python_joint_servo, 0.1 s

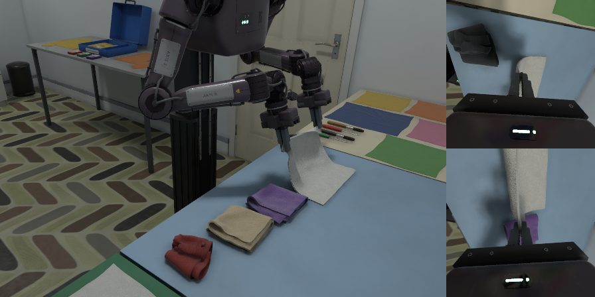R joints -7 25 -39 124 -39 -87 -5, 328 -67 923, 32 0 -95, 95 -2 32, 4. L joints -32 19 -10 131 -22 -77 132, 328 177 922, 31 -1 -95, 95 0 31, 5. Torso joints 861. Base. Camera 785 -1006 1425, -54 72 -45, 80 61 2
right.servo_j([-0.124, 0.445, -0.675, 2.159, -0.677, -1.525, -0.082])
right.gripper.move(0.004)
left.servo_j([-0.561, 0.338, -0.172, 2.294, -0.380, -1.351, 2.309])
left.gripper.move(0.005)
torso.move(0.861)
base.move(0.000, 0.000, 0.000)

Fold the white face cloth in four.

right.servo_j([-0.149, 0.474, -0.710, 2.165, -0.669, -1.519, -0.049])
right.gripper.move(0.006)
left.servo_j([-0.596, 0.431, -0.209, 2.300, -0.403, -1.323, 2.424])
left.gripper.move(0.007)
